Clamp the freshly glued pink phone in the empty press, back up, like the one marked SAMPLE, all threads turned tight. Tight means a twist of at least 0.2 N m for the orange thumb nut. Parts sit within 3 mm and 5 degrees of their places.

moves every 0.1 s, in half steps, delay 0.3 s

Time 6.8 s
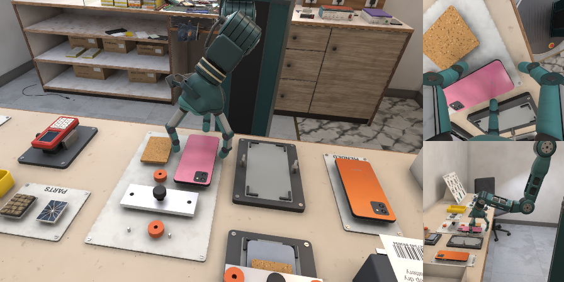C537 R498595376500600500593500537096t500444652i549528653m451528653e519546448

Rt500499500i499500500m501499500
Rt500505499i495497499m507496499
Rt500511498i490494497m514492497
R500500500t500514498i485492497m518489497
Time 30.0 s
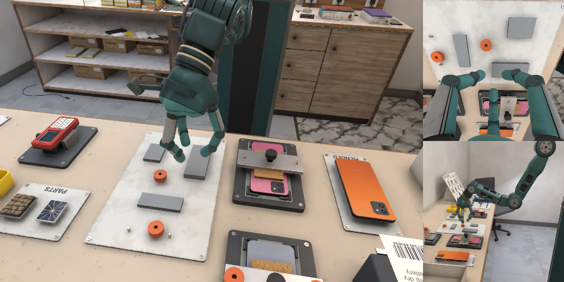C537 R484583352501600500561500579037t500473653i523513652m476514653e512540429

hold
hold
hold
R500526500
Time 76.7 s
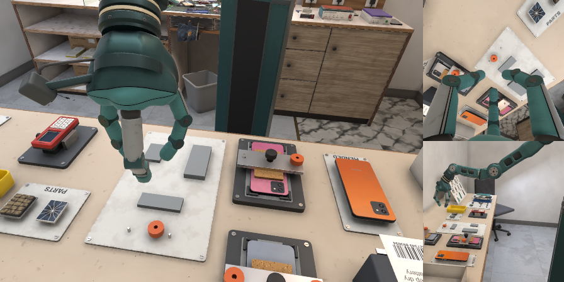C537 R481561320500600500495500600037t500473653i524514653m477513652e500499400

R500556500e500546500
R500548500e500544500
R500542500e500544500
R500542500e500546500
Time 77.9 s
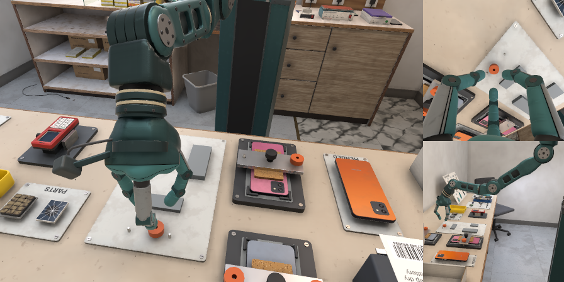C537 R481584320500600500495500600037t500473653i524514653m477513652e500523400

R498526500
R498550500
R498558502
R500548500
R500538500
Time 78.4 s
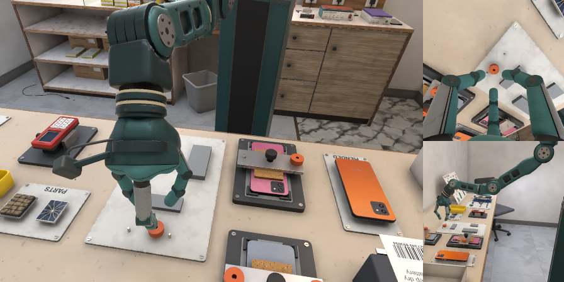C537 R481587320500600500495500600037t500473653i524514653m477513652e500522400

R500526500
R500512500
hold
hold
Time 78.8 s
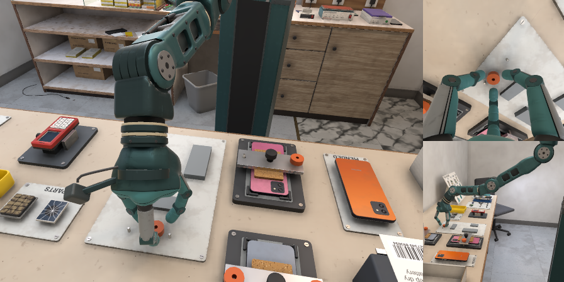C537 R480596320500600500495500600037t500473653i524514653m477513652e499518397

R500500500
hold
hold
Rt500504500i497498500m502499500
Rt500506500i495497500m504498500
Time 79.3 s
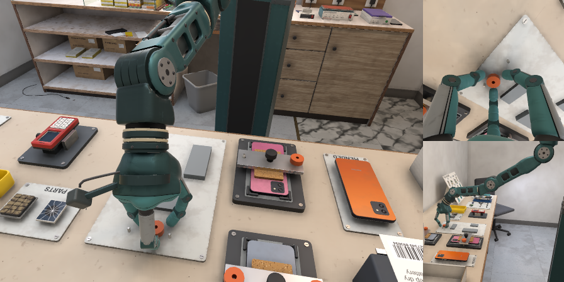C537 R480597320500600500495500600037t500473653i524514653m477513652e499518397

Rt500506499i495497499
Rt500506499i495497499m504498500
Rt500505500i495497500m504498500
Rt500504500m504498500
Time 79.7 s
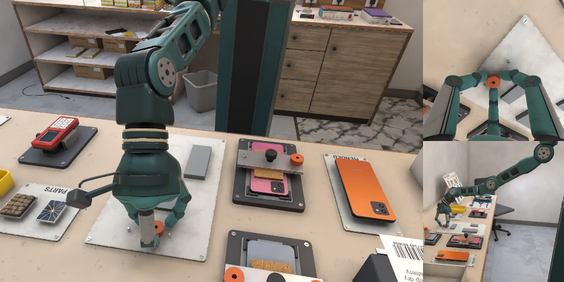C537 R480597320500600500495500600027t500479652i519511652m480511652e499518397

Rt500504498i494497497m506497497
Rt500515492i481489488m519489489
Rt500524485i470483477m530483478
Rt500527483i467481474m532481475
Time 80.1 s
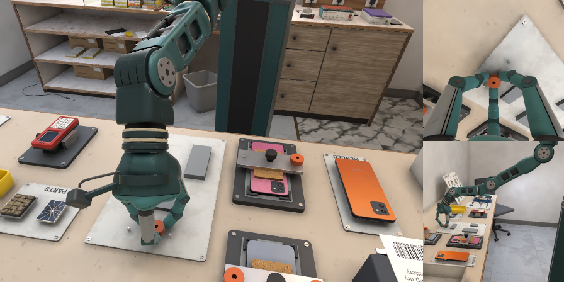C537 R480597320500600500495500600022t500482652i517510653m482510652e499518397

Rt500526484i468482475
R500496500496500502500t500523487i471483479m529483480
R500490500492500504500t500517491i477487485m523487486
R500484502490500504500
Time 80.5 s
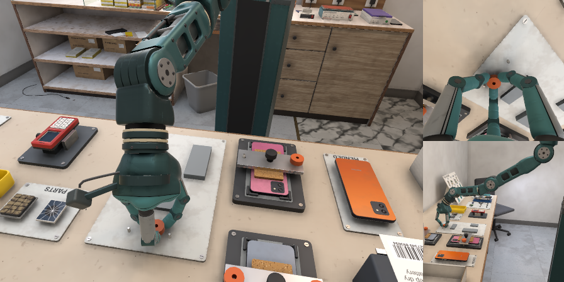C537 R480597320500600500495500600019t500483651i516509651m483510651e499518397

R500478502492500502500
R500472502492498502500
R500468502490494504500
R502464502488484506500
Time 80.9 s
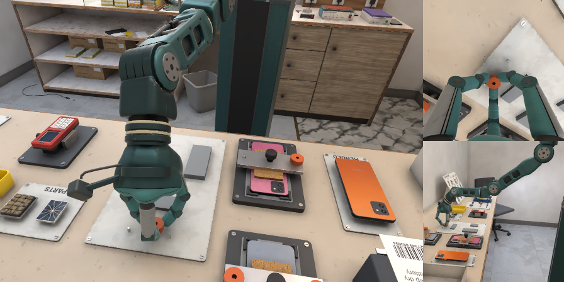C537 R480593320498600493495506600020t500483651i516509652m483510651e501526403

R504464504488470508500
R506466508488454512500
R511470514487438516500t500519489i475486483m524486484
R517478521487420522500t500522487i472484480m527484481
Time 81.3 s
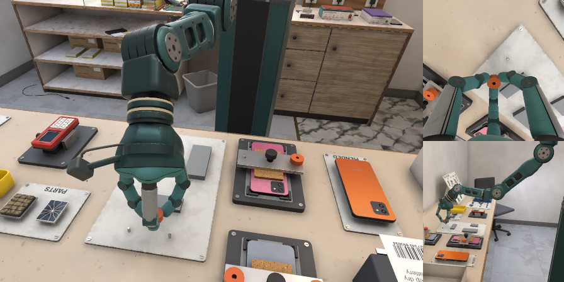C537 R481586320495599484480514597020t500483651i516509652m483510651e502531408

R523486525487408526500t500524485i470482477m530482478
R525494527489400532500t500526485i468481476m531482477
R525498527491396536500t500525485i468481476
R525502529490394542500
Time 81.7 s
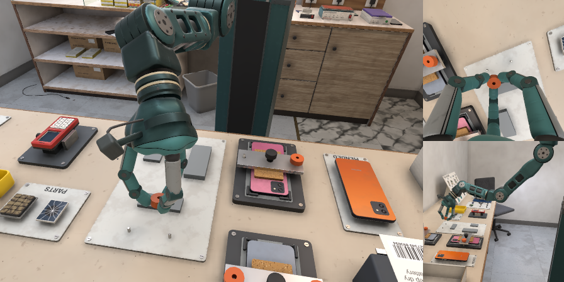C537 R485582324492596472429515568019t500483651i516509651m483510651e501535413

R525504529492394544500
R527504529492396548500
R527502527494398552500
R527502527494400556500
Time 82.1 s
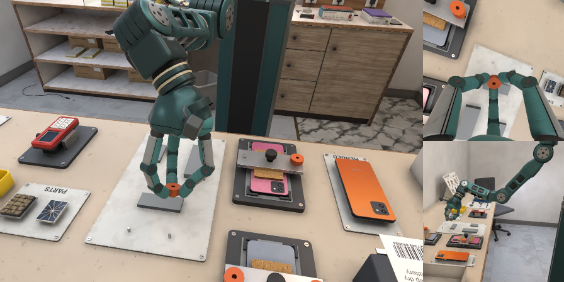C537 R489582329490591460401494510019t500483651i516509651m483510651e501537415

R527502527494402560500
R527504529490406562500
R527504529488408566500
R527502529494408568500
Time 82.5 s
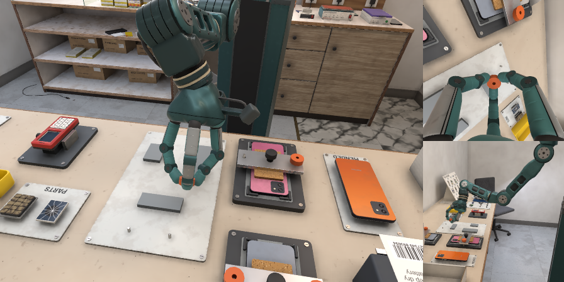C537 R494582335489584448427457447019t500483651i516509651m483510651e506540417

R527500527504410568500
R527500525516410567500
R525502525526410563500
R525502525532408559500
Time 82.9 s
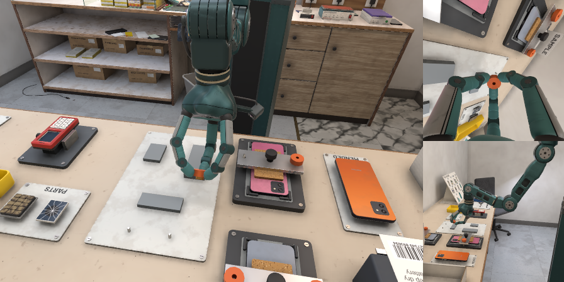C537 R500583340490577437498436423019t500483651i516509651m483510651e515546426

R525502525534406555500
R525500525534402551500
R525500525534400549500
R525500527530398545500
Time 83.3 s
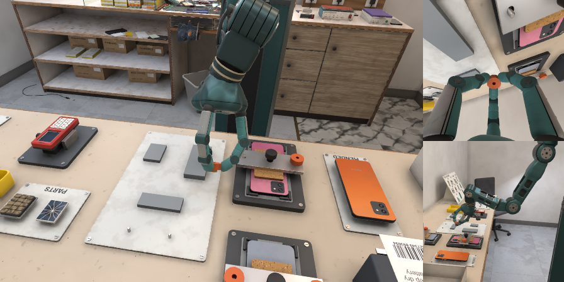C537 R505583346494585448568465436019t500483651i516509651m483510651e520547428

R527502527527396541500
R525502527523394537500
R525502527521394533500
R525502527521392529500
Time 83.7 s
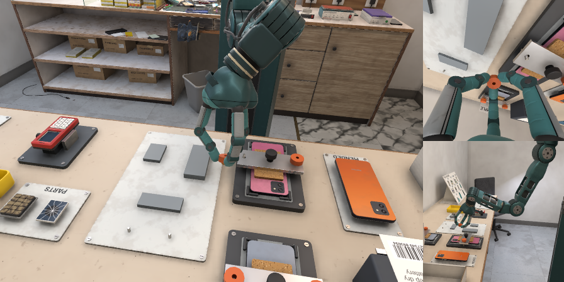C537 R511583352497594466600505505019t500483651i516509651m483510651e523549434

R523500525521394525500
R519500521519402519500
R515500517519412515500
R513502515520428511500
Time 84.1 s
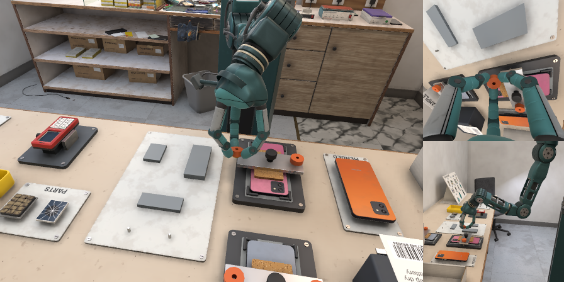C537 R516584357499598480567516573019t500483651i516509651m483510651e523552443

R512502512520444507500t500523487i471483478m529483480
R510500510520462503500t500517491i477486485m522487487
R508500508518476501500i477486485
R506500504512488498500
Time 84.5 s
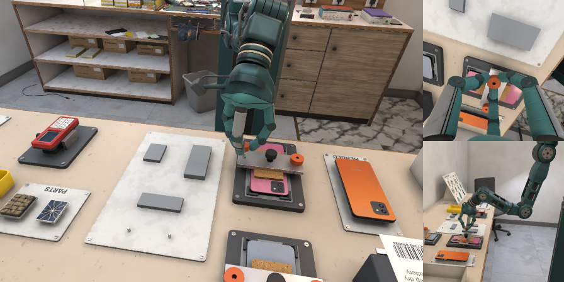C537 R519584361499600493525507597019t500483651i516509651m483510651e521552444

R502500502
hold
hold
hold
